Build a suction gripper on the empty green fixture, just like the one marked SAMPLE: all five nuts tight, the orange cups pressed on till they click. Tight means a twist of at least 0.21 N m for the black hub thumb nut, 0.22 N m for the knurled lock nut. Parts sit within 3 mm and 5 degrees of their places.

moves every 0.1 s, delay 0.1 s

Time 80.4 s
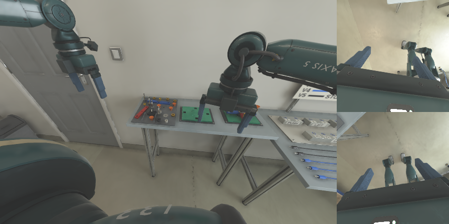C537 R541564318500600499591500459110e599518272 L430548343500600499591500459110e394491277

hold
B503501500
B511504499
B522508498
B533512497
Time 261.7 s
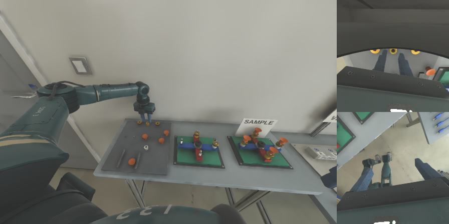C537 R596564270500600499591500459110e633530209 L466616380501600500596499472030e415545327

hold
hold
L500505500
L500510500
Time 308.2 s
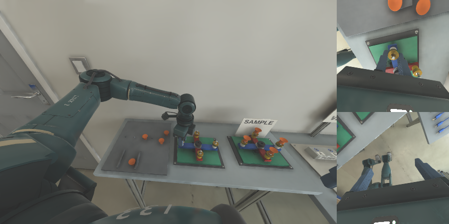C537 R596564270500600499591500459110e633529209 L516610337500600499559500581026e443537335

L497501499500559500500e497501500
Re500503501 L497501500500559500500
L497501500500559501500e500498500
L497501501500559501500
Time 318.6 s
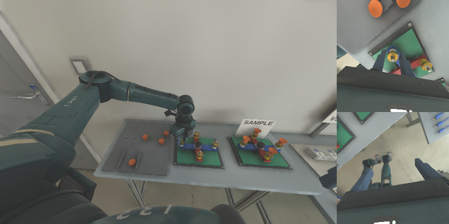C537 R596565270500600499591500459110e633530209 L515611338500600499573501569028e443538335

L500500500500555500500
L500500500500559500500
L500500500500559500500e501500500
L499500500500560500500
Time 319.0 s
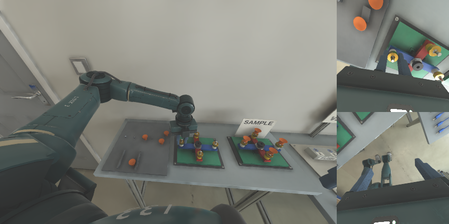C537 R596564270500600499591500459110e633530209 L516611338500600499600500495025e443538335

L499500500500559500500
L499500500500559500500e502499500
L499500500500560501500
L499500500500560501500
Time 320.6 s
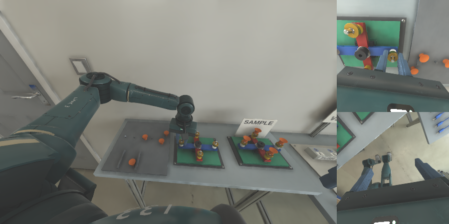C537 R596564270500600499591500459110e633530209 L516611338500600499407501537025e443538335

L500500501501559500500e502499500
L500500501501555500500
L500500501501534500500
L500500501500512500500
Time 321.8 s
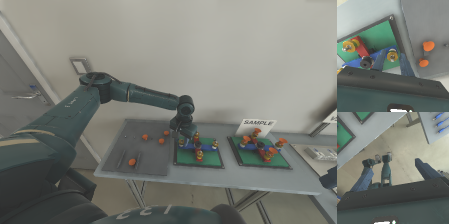C537 R596564270500600499591500459110e633530209 L515611338500600499410500543036e443538335

L500500500500440500500
L500500500500440500500
L500500500500441500500e502499500
L500500500500441500500
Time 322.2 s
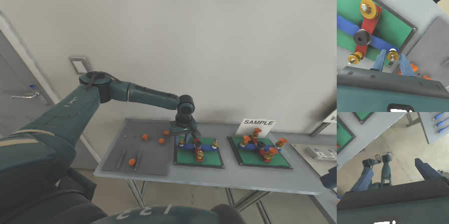C537 R596564270500600499591500459110e633530209 L515611338500600499411500455036e443538335

L500499500500442500500e501498500
L500500500500441500500
L500500500500441500500
L500500500499441500500e501500500
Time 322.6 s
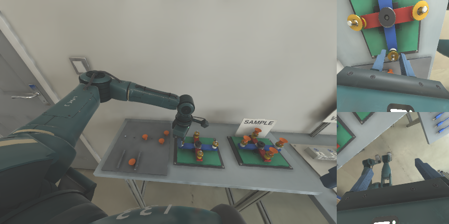C537 R596564270500600499591500459110e633530209 L515611338500600500468500405036e443538335

L500500500500442500500
L500500500500441500500e502499500
L500500500500441500500
L500500500500441500500e501499500
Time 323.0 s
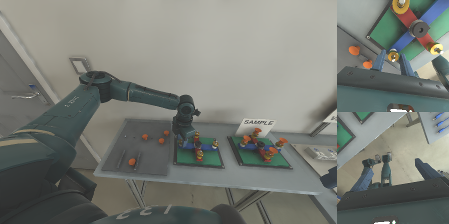C537 R596564270500600499591500459110e633530209 L515611338499600499563500422036e443537335

L500500499500441500500
L500500500500440500500e501499500
L500500500500441500500
L500500500500441500500e500499500
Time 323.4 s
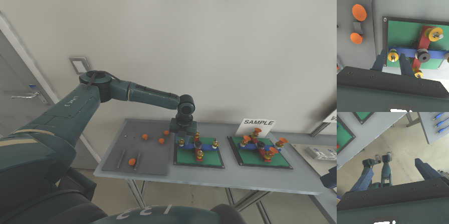C537 R596564270500600499591500459110e633530209 L515611338499600499600501501036e443537335

L500500500500441500500
L500500500500450500464
L500500500500490500500e500499500
L500500500500535499500
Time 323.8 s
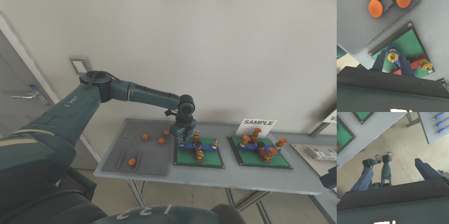C537 R596564270500600499591500459110e633530209 L515611338499600499574501568033e443538335

L500500500500556499500
L500500500500560500500e501500500
L500500499500559500500
L500500499500558500500e501500500
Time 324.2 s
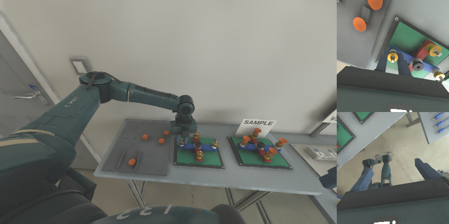C537 R596564270500600499591500459110e633530208 L516611338500600499600500505025e443538335

L499500499500560500500
L499500500500560500500e501500500
L499500500500559501500
L499500500500558501500
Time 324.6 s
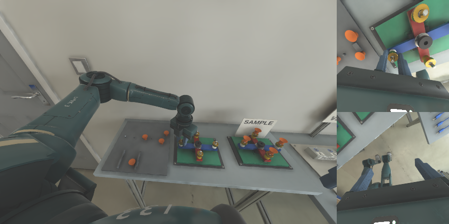C537 R596564270499600499591500459110e633530209 L516611338500600500558500419025e443538335

L498500500499559501500e501500500
L498500500500559501500
L498500501500559500500
L498500501500559500500e500499500
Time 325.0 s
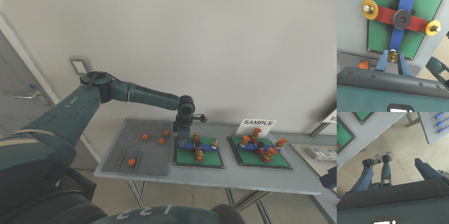C537 R596564270499600499591500459110e632530209 L516611338500600499472499404025e443539335

Re500502501 L498500501500559500500
L499500501500560500500e502499500
L500500500501560500500
L500499500501560500500
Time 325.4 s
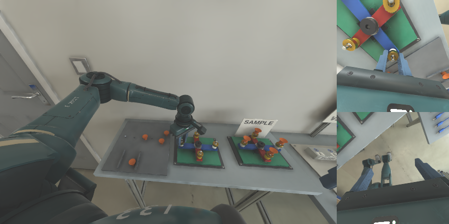C537 R596564270499600499591500459110e633530209 L515611338500600499408500460026e443538335

L500500499500560500500
L499500499500560500500e501499500
L499500500500560500500
L499500501500559500500
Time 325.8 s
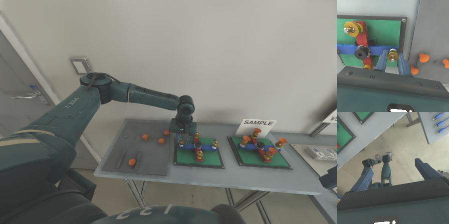C537 R596565270499600499591500459110e633530209 L516612338500600499412500547026e443539335

L499500500500554500500e499499499
Re500503501 L499500500500545500500
L499500501500526500500
L500500501500509500500
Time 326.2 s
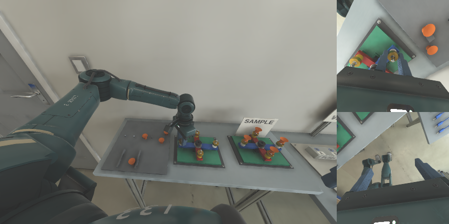C537 R596564270500600499591500459110e633530209 L515611338500600499464501593026e443537335

L499500501500502500500
hold
L500500501500501500510
hold
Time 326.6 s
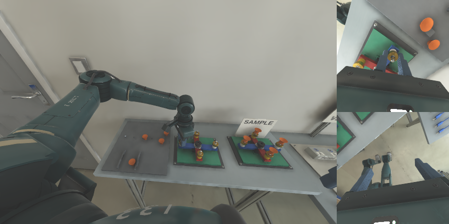C537 R596564270500600499591500459110e633530209 L516611338500600499468501595028e443537335

L500500500500500500500
hold
hold
hold
L500489500
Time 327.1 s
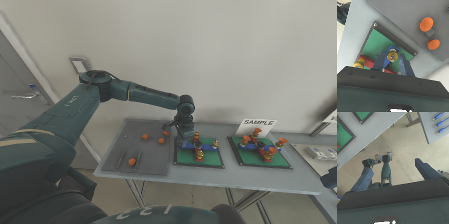C537 R596564270500600499591500459110e633530209 L516611338500600499468501595036e443537335

L498478502500499500500
L491471511500495500500
L483469521500490500500
L475480531500486500500
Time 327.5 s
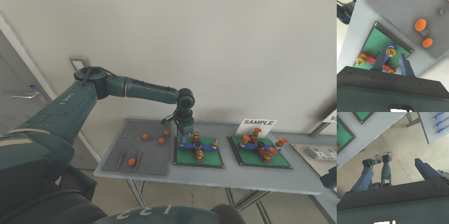C537 R596564270499600499591500459110e633530209 L513601341500600499463501593036e438532334

L471496536500483500503
L471514535500483500500
L474526531500484500500
L482531521500487500500
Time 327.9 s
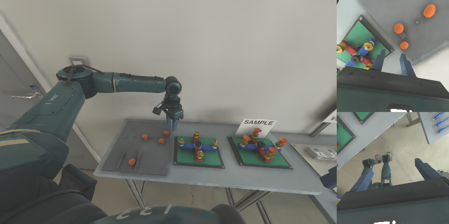C537 R596564270500600499591500459110e633530209 L501602355501600499441501581039e429536333

L491530512501491500500e499509500
L496523505501495501500
L499514501
L500507500
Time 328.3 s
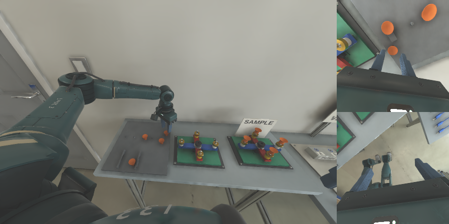C537 R596564270500600499591500459110e633530209 L497613360500600499432500573039e430539333

hold
hold
L501507499
L501514499
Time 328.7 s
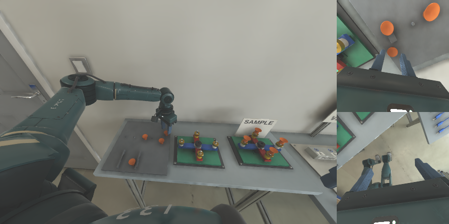C537 R596564270500600499591500459110e633530209 L497614360500600500432500573039e430540333

L500516500
L500514500
L500511500
L500507500
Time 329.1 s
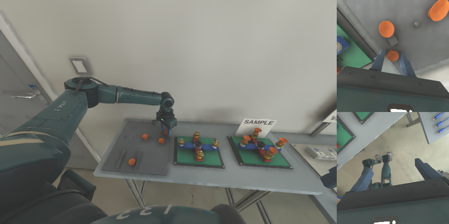C537 R596564270500600499591500459110e633530209 L497621360500600499432500573039e431543333

L500504500
hold
hold
L500499500500500500497
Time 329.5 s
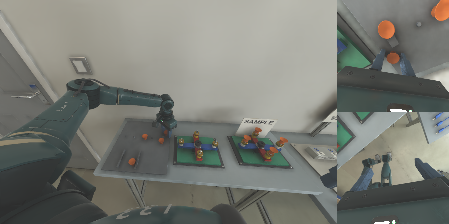C537 R596564270500600499591500459110e633530209 L497622360500600500432500573039e431543333

hold
L500500500500500500497
L499500500500500500497
hold
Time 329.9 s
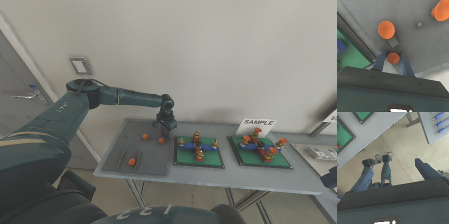C537 R596564270500600499591500459110e633530209 L497622360500600500432500574033e431543333

L500500500500500500497
hold
L500500500500500500497
hold
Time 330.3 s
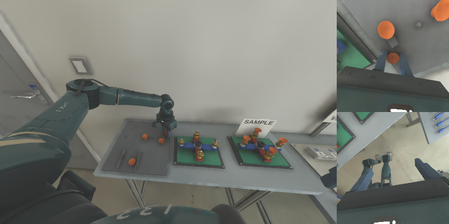C537 R596564270500600499591500459110e633530209 L497622360500600500432500574028e431543333

L500500500500500500497
hold
L500500500500500500497
L500500500500500500497
L500501500500500500497
L500501500500500500497
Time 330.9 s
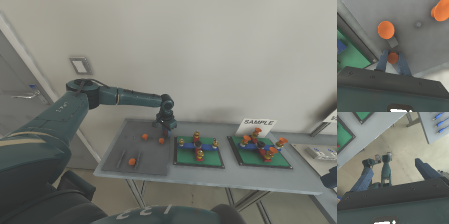C537 R596564270500600499591500459110e633530209 L497622360500600500432500574025e431543333

hold
L500501500500500500497
hold
L500501500500500500497
L500499500
L501491500499500500497
L503480499
L510469496500500499497
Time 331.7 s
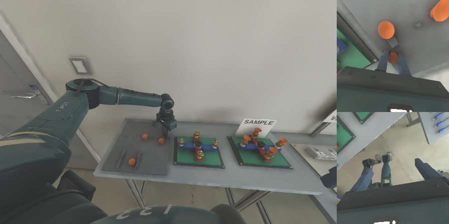C537 R596564270500600499591500459110e633530209 L497619360500600499432501573023e431542333

L519462492e509482502
L528464488e517481503
L534470485501500500497e524486504
L540476482e531488504
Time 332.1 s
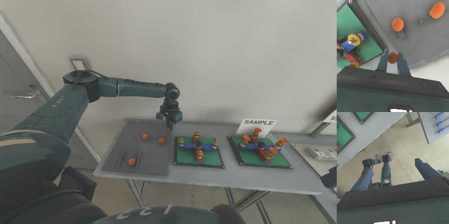C537 R596563270500600499591500459110e633530209 L506604356501600499432501574023e437534334

L543482481500501500500
L545489481
L545494481
L546498480e543498497
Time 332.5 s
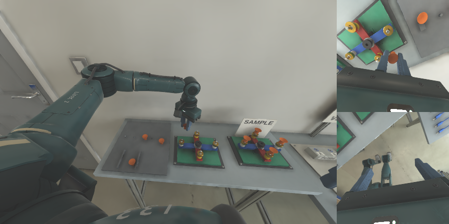C537 R596564270500600499591500459110e633530209 L523598349500600500433500574022e450532335

L546500480501500500500
L544502481
L543503481
L536505484
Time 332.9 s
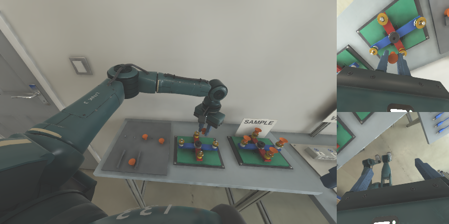C537 R596564270500600499591500459110e633530209 L543597341500600500433500574022e469533333

L527507488e527502490
L516508493e514503494
L506508498e505504498
hold
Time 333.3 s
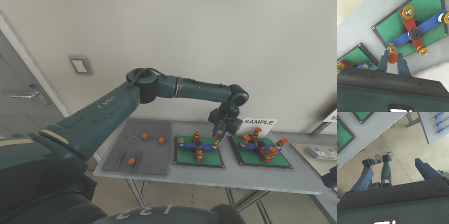C537 R596564270500600499591500459110e633530209 L556601335500600500433500574022e481535329

L499502500
hold
L500500500
hold
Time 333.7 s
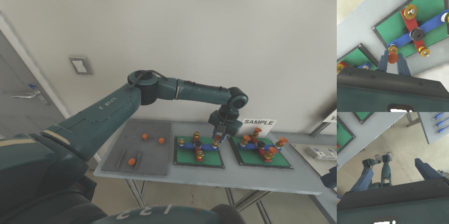C537 R596564270500600499591500459110e633530209 L556601335500600500433500574022e481535330

L500502500
L500505500501500500500
L500505500
L500503500500500500505
hold
